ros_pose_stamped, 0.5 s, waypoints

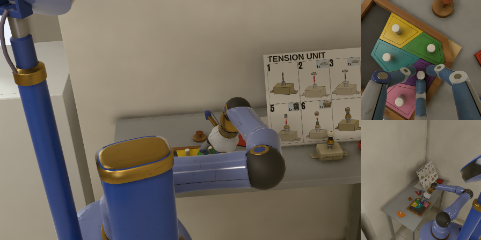R 313 -320 30, 45 13 -89, -16 -96 -22, 20, tips 0 -18 147, 17 9 147, -14 8 146. Camera -951 113 994, 82 -22 -52, -29 -95 -7
pose: {position: {x: 0.3125, y: -0.3199, z: 0.0305}, orientation: {x: -0.966, y: 0.103, z: -0.221, w: 0.090}}
gripper: {position: 0.0197}
thumb: {thumb_x: 0.0000, thumb_y: -0.0185, thumb_z: 0.1467}
index: {index_x: 0.0166, index_y: 0.0095, index_z: 0.1468}
middle: {middle_x: -0.0139, middle_y: 0.0078, middle_z: 0.1459}

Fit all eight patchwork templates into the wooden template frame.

pose: {position: {x: 0.3081, y: -0.3361, z: 0.0529}, orientation: {x: -0.962, y: 0.136, z: -0.224, w: 0.082}}
gripper: {position: 0.0308}
thumb: {thumb_x: 0.0000, thumb_y: -0.0235, thumb_z: 0.1467}
index: {index_x: 0.0207, index_y: 0.0116, index_z: 0.1469}
middle: {middle_x: -0.0199, middle_y: 0.0114, middle_z: 0.1465}
